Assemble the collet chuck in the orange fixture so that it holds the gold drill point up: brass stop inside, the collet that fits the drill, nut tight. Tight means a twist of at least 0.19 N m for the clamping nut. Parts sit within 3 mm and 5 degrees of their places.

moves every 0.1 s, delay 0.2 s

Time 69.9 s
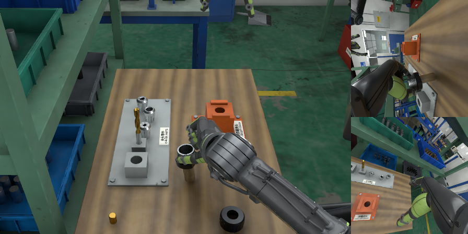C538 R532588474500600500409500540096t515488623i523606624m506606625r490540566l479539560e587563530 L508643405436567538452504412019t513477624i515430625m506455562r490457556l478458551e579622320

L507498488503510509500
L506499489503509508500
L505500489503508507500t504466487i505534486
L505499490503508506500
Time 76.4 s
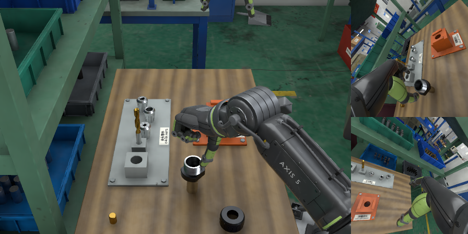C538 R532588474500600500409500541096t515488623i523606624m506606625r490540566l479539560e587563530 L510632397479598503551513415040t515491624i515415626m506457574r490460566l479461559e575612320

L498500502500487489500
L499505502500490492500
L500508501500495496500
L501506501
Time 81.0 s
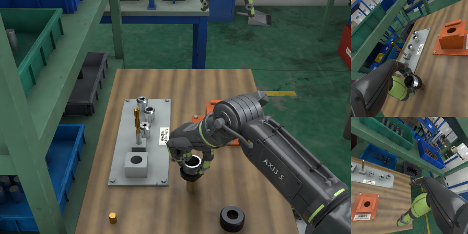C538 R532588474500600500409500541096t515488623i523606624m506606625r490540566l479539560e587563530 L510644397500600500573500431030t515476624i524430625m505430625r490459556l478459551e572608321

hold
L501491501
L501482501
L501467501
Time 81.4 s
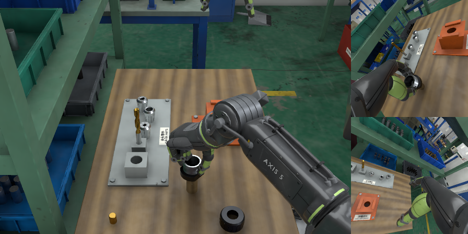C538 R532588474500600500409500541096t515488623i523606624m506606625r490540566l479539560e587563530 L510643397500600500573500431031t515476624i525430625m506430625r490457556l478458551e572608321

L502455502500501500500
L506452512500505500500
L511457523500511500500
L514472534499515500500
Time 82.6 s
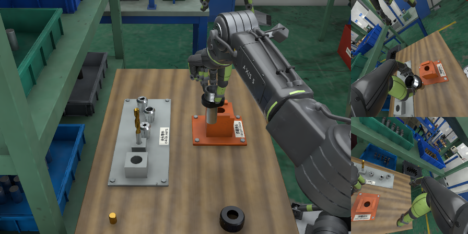C538 R532588474500600500409500541096t515488623i523606624m506606625r490540566l479539560e587563530 L522619431500600500527500404031t515476624i525430625m506430625r490457556l478458551e552583336

L515497537500517500500
L511503525500511500500
L506507511501505500500
L502507502
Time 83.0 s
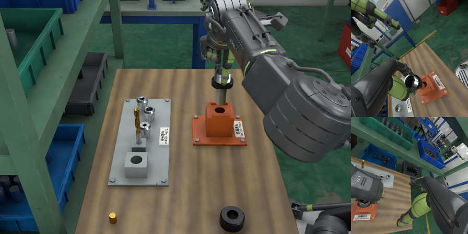C538 R532588474500600500409500541096t515488623i523606624m506606625r490540566l479539560e587563530 L529618447500600499500499400031t515476624i525430625m506430625r490457556l478458551e543574349

L501503500e501498500
L501501500e502496500
hold
hold
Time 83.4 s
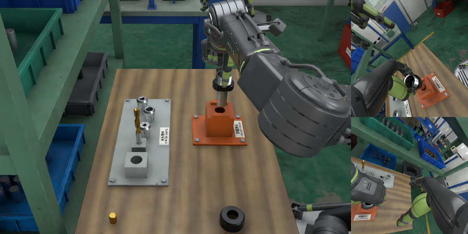C538 R532588474500600501409500541096t515488623i523606624m506606625r490540566l479539560e587563529 L529621449500600500498500400031t515476624i525430625m506430625r490457556l478458551e542574351

hold
hold
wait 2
L502498501
hold
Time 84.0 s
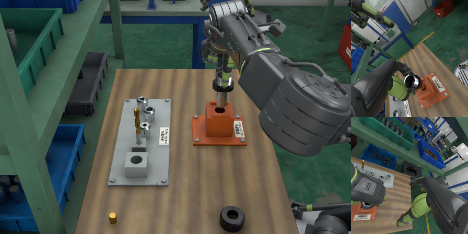C538 R532588474500600500409500541096t515488623i523606624m506606625r490540566l479539560e587563529 L529622449500600500498500400031t515476624i525430625m506430625r490457556l478458551e542573351

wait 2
L501498500
L501499499
L500500499501499500500
L500501499
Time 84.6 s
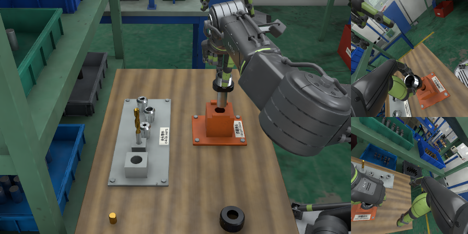C538 R532588474500600500409500541096t515488623i523606624m506606625r490540566l479539560e587563529 L529622449500600500498500400031t515476624i525430625m506430625r490457556l478458551e542573351

L500502499501499501500
L500503499
L501503500
L502503501
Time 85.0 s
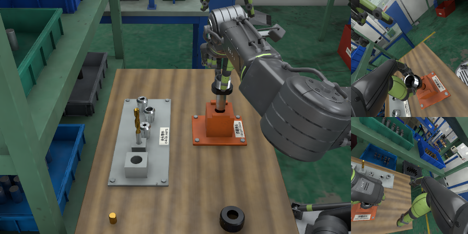C538 R532588474500600500409500541096t515488623i523606624m506606625r490540566l479539560e587563529 L529624448500600502500502400031t515476624i525430625m506430625r490457556l478458551e543574350

L502502501
L501503500
L501503500t505470489m500514494
L501503500
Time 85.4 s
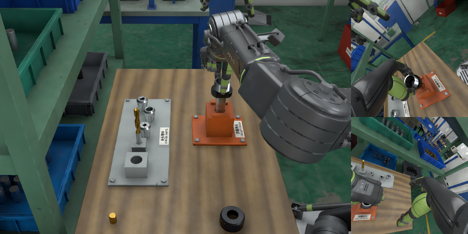C538 R532588474500600500409500541096t515488623i523606624m506606625r490540566l479539560e587563530 L529626448499600502500502400031t515476624i525430625m506430625r490457556l478458551e542575350

L501503500e501497501
L502503500e502495501
L502503501500500500500e501496501
L501503501
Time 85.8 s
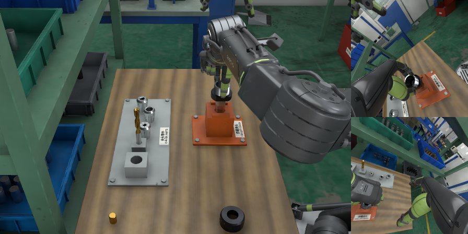C538 R532588474500600500409500541096t515488623i523606624m506606625r490540566l479539560e587563529 L529629448500600502500502400031t518476624i525430625m507430625r490457556l478458551e542575350

L501503500t502469489
L502503500
L502502500
L501503500
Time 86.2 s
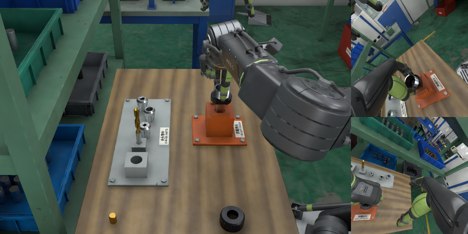C538 R532588474500600500409500541096t515488623i523606624m506606625r490540566l479539560e587563529 L529631448500600502500502400031t518476624i525430625m507430625r490457556l478458551e542574350

L501503500
L501503500t501470489
L501503500
L502504500
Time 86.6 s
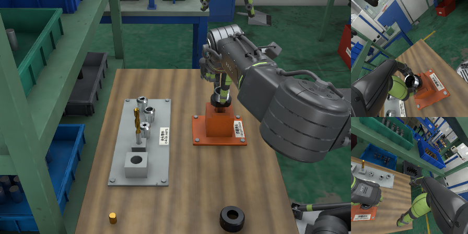C538 R532588474500600500409500541096t515488623i523606624m506606625r490540566l479539560e587563529 L529633448500600502500502400031t517476624i525430625m507430625r490457556l478458551e542575350

L502504500
L501503500
L501503500
L501503501
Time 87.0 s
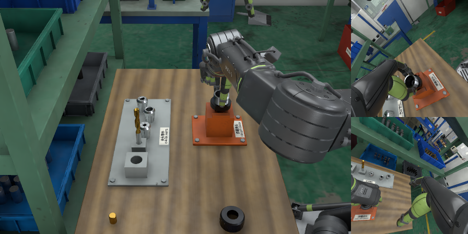C538 R532588474500600500409500541096t515488623i523606624m506606625r490540566l479539560e587563529 L529636448500600502500502400031t516476624i525430625m507430625r490457556l478458551e542576350

L501503501
L501503500
L502503500e501495502
L501502500e501494503
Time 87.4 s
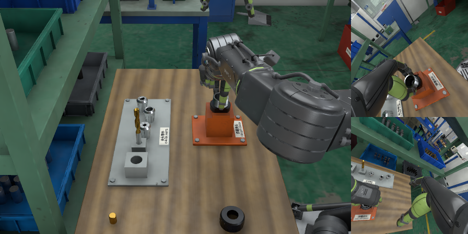C538 R532588474500600500409500541096t515488623i523606624m506606625r490540566l479539560e587563529 L529638448500600502500502400031t516476624i525430626m507430625r490457556l478458551e541576351

L501500500e501495501
hold
hold
hold
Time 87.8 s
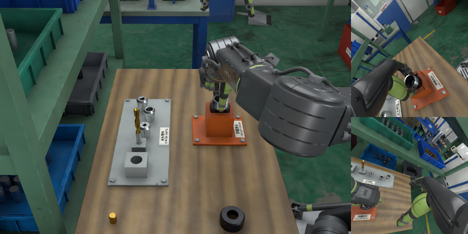C538 R532588474500600500409500541096t515488623i523606624m506606625r490540566l479539560e587563529 L529639448500600502500502400031t516475624i525430626m507430625r490457556l478458551e541575351

L501499500t501485496i498510498m500507498
Lt499500500i500501500m500501500
Lt500502500i500498500m500498500
Lt500504500i500496500m500496500
Lt500511500i499490500m500490500r500501502l500501501
Lt500513500i499488499m500486500r501503503l501503503
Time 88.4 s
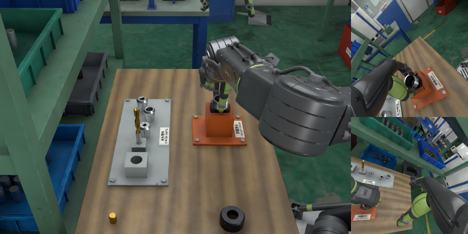C538 R532588474500600500409500541096t515488623i523606624m506606625r490540566l479539560e587563529 L529639448500600502500502400035t516478624i526427626m507427625r490457556l478458551e541574351

Lt500509500i499492499m500493500r500501505l501502505
Lt500503500i499498500m500499500r500501503
Lr500499505
Lr500501505l500499503
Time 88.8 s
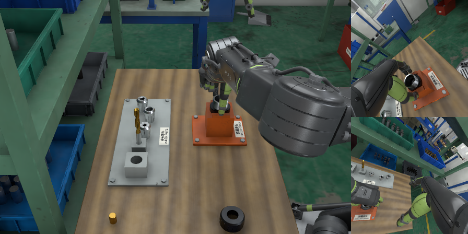C538 R532588474500600500409500541096t515488623i523606624m506606625r490540566l479539560e587563529 L529639448500600502500502400058t515489624i524416625m507416625r490459560l479461555e541574351

Li500501500r500501505
Ll500500502
L502495500l500500501
L502489500l500500501
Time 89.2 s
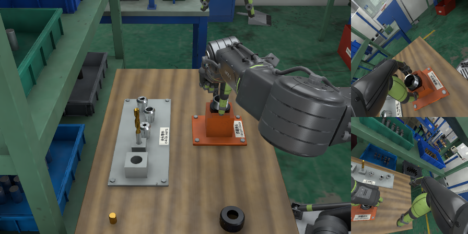C538 R532588474500600500409500541096t515488623i523606624m506606625r490540566l479539560e587563530 L529639448500600502500502400056t515489624i524417626m507418625r490460566l478460558e541574351

L499479498500499500500t500499500l501500501
L495469493500497500500
L486473482500492500500t500497500i500501500m500502500
L475490468500487500500t500492500i500504500m500504500r500500498l500500499
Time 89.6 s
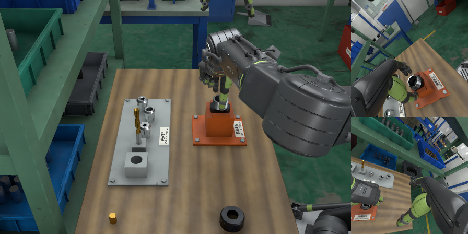C538 R532588474500600500409500541096t515488623i523606624m506606625r490540566l479539560e587563530 L528633447500600502501502400056t515489624i524418626m507418625r490460566l479460559e543573350

L467503460499485500500t500497500i500501500m500501500r500500499l500501500
L465508458499484500500t500491499i499505499m500504499r500500498l500500499
L465509458499483500500t500499500i500502500m500501500r500500501l500500501
L466509459499483500500t500495500i500503500m500504500r500500499l500500499
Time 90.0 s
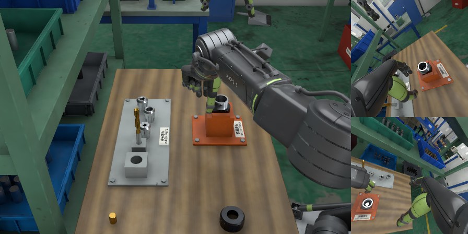C538 R532588474500600500409500540096t515488623i523606624m506606625r490540566l479539560e587563529 L516630433500600502520502402048t516484624i524420626m507420625r490460565l479461559e549577341

L466509459499484500500t499503500m500501500r500500501l500500501
L466509458499484500500m500501500
L466509458499484500500t500502500i500501500m500501500e509517489
L466509459499483501500i500501500e506517492
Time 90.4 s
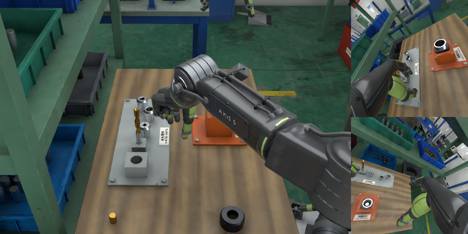C538 R532588474500600500409500541096t515488623i523606624m506606625r490540566l479539560e587563530 L500634414500600502544501410043t515481624i524423625m507423625r490460565l478461559e555585333

L466510458499483501500t500498500i500501500e504511495
L466509458499484500500t500492499i500504499m500503499r500500499l501500499e503505497
L465508459499484500500t500497500i500502500m500501500r500499500l501500500e501503499
L465509459499483501500t501491499i500505499m500505499r500499498l500500499
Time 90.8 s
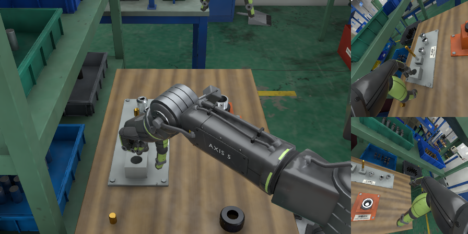C538 R532588474500600500409500540096t515488623i523606624m506606625r490540566l479539560e587563530 L485639395500600501565501424042t515481624i524424625m507424625r490460566l478461559e558591329

L470512464499485501500t500500501i500500501m500500501r500500501l500500501
L476519471500488500500t500494500i500503500m500503500r500500499l500500499
L484521481500492500500t499504501i500500501m500500501r500500501l500500501
L494518492499497501500
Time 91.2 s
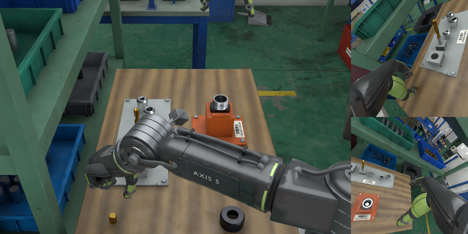C538 R532588474500600500409500541096t515488623i523606624m506606625r490540566l479539560e587563530 L471645378500600500581500441033t516475624i524428625m507427625r490460565l479461559e557592329

L500512499i500499500r500500501
Lt500502500
hold
hold
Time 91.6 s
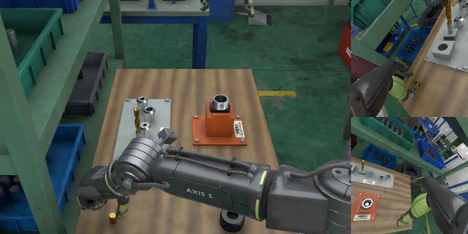C538 R532588474500600500409500541096t515488623i523606624m506606625r490540566l479539560e587563530 L468652375500600500583500445035t515478625i524428626m507428625r490460566l478461560e555592331

hold
L501501501
L502505501t500499500m500501500
L503510501t501495499i500502499m500502499r500500499l501500499
L503513501t500495500i500505500m500505500r500501500l501500500
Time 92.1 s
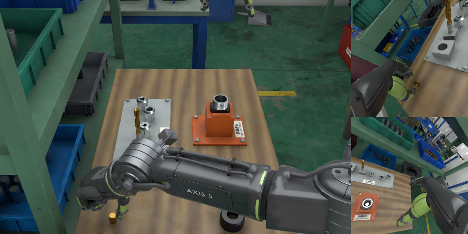C538 R532588474500600500409500541096t515488623i523606624m506606625r490540566l479539560e587563530 L468653375500600500583500445036t515479624i524428625m507428625r490460566l478461560e555593331

L502512501t500496500m500505500r500500501
L501507501r500500501
L501502501t500497500r500500499l500500499
Lt500501500r500500499l500501500
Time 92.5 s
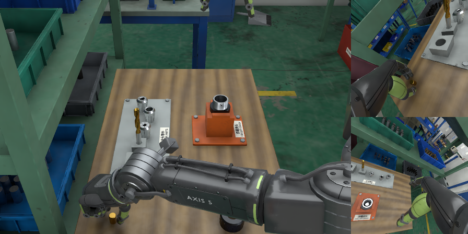C538 R532588474500600500409500541096t515488623i523606624m506606625r490540566l479539560e587563530 L468658375500600500583500445026t515474624i524432625m506433625r490460566l479461560e555593331

Lt500501500
Lt500496500i500505500m500505500r500500501l500500501
hold
Li500505500m500505500
Lt500496500i500505500m500505500
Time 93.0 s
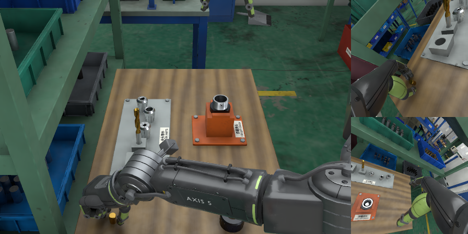C538 R532588474500600500409500541096t515488623i523606624m506606625r490540566l479539560e587563530 L468659375500600500583500445024t515473624i524434625m506434625r490460566l479461560e554593331

Lt500496500i500505500m500505500
Lt500496500i500505500m500505500
Lt500496500i500506500m500506500
Lt500498499i500502499m500501499
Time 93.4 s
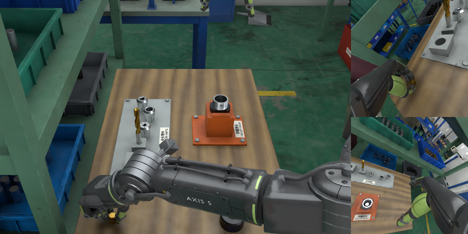C538 R532588474500600500409500541096t515488623i523606624m506606625r490540566l479539560e587563530 L468659375500600500583500445011t515467624i524441626m506441625r490460566l479461560e554593331

Lt500496499m500501499r500500498l500500498
Lt500495498r500500497l500500497
hold
Lr500500497l500499498e500496501
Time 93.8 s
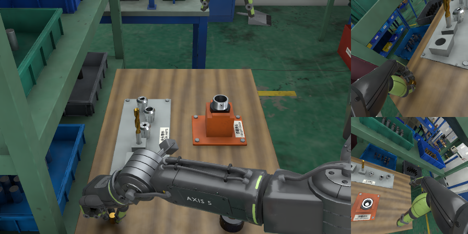C538 R532588474500600500409500541096t515488623i523606624m506606625r490540566l479539560e587563530 L468659375500600500583500445009t515467625i524443625m507443626r490460566l479461560e554593331

hold
hold
hold
R497503500500499500500t500501500m500499500 L502493501
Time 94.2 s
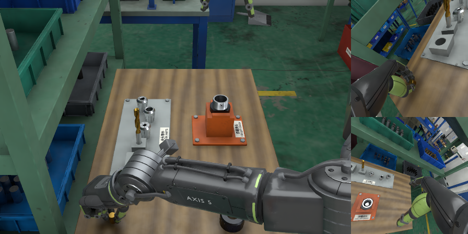C538 R532588474500600500409500541096t515488623i523606624m506606625r490540566l479539560e587563530 L468659375500600500583500445008t515466624i524442625m507442626r490460562l478460557e554592331

R492508500500497500500i500497501m501500500e499499499 L502484501
R484517499500495500500t500506502i500494502m500497501r500500499e501498499 L505473505500501500500t500497500i499502500m499503499r500499499l501500499
R477524499500493501500t500506501i500494501m500495500r500500499e496505499 L511466512500503500500
R470530498499491501500t500505501r500501500e489516498 L522470524500506500500
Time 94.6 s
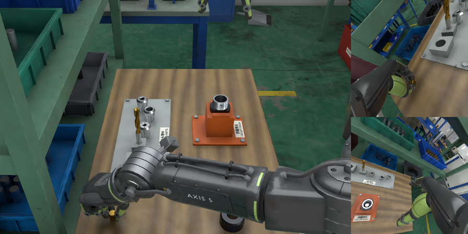C538 R530590474500600501408500539096t515489623i523605624m506606625r490540566l479539560e587563530 L468656375500600500583500445008t515466624i524442625m507442626r490460562l478460556e555592331

R466534497499490500500t500505500i501497499m500496499r500500501 L531477536500510500500
R465536497500490500500t500504500i501497500m500495500 L535484541500511500500
R464536497500490501500t500504500i500496500m500495500 L535485542500511500500
R464536497499490501500t500504500i500495500m500494500 L536486542500512499500
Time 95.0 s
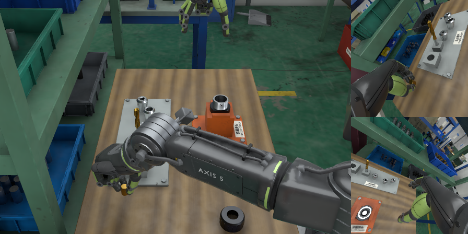C538 R517602473501600500404501527089t515495624i523598626m506601625r490540566l479539559e583569529 L476644385500600500578501437008t515466625i524442626m506443626r491459561l479460556e558591329

R464536497499490501500t500505500m500495500 L536486542500512499500
R464536497500490501500i500496500m500495500 L536485542500511500500
R464536497500489501500t500504500i500495500m500495500 L536485542500511500500
R464536497500489502500t500504500i500495500m500495500 L536486542500512500500
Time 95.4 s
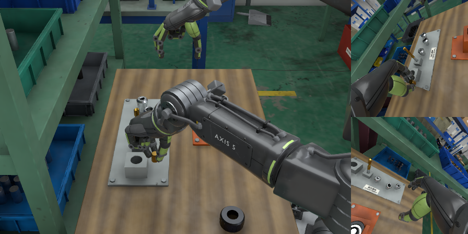C538 R500618472501600500401501512077t515501625i524592625m506594625r490540567l479539559e576580525 L491639403500600500566500425008t515466625i524442626m506443626r491459561l479460556e558588330

R465535497499490502500t500504500i500496500m500495500 L536486542500512499500e490482513
R468533497499491501500t500504500i500495500m500495500 L536486542501511499500
R473529498500493501500t500504500i500495500m500495500 L536487542501511499500
R485522499500496501500t500504500i500496500m500496500e495521482 L536486542500512500500
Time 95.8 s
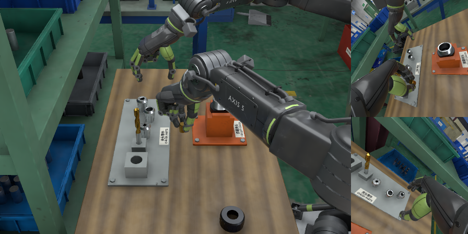C538 R484634470501600500400501496066t515506625i524587625m506588625r490540567l479539559e570592517 L506633421499600499552500415008t515466625i524442626m506443626r491459561l479460556e555580335

R495514499500498501500t500504500m500497500 L536486541500511500500
R500507500t500505500i500497500m500497500r500500499 L534488539501510500500
Rt500502500i500499500m500499500 L528492533501509500500
Rt500505500i500497500m500497500 L517502520500506500500
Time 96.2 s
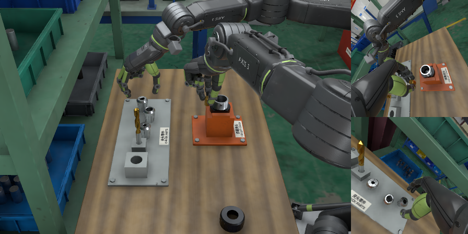C538 R476645470501600500401501489057t515510625i524582625m506582625r490540567l479539559e568600509 L521627439500600499537499407008t515466625i524442626m506443626r491459561l479460556e550569345

Rt500499500i500501500m500501500 L507508507
Rm500501500 L502506501501500499500t500496498m501501499
L501502500
hold
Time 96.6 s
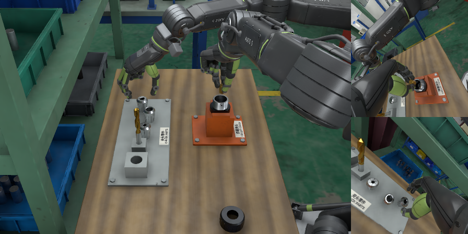C538 R476645470500600500401500488050t515514625i524580625m506580625r490540566l479539559e568600509 L529627449499600499529500404008t515466625i524442626m506443626r491459561l479460556e548563352

hold
hold
hold
R502498501
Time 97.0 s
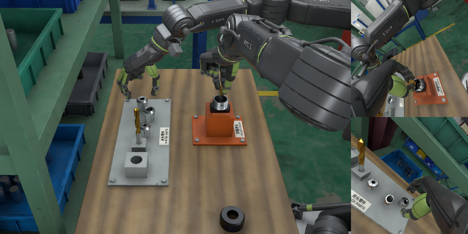C538 R476645470500600500401500489054t515512624i524581625m506581625r490540566l479539559e568600509 L529628449500600500529500404008t515466624i524442626m507443625r491459561l479460556e547564352

R503497501
hold
hold
hold
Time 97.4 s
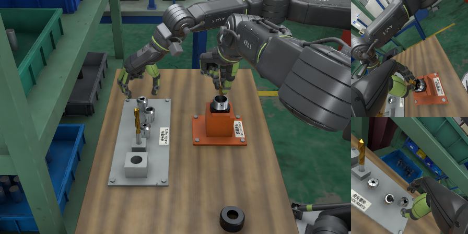C538 R477645470500600500401500488054t515512624i524581625m506581625r490540566l479539559e568600510 L529628449500600500529500404008t515466624i524442626m507443625r491459561l479460556e547564352

L501500500501500500500
L500502500503500500500
L500504499504500501500
L500506499504500501500
L501508500
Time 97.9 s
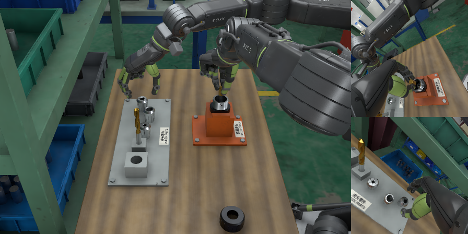C538 R477645470500600500401500489054t515512624i524581625m506581625r490540566l479539559e568600510 L529629449500600503529503404008t515466624i524442626m507443625r491459561l479460556e547565351

L501509500
L501507501
L501504501500500500500
hold
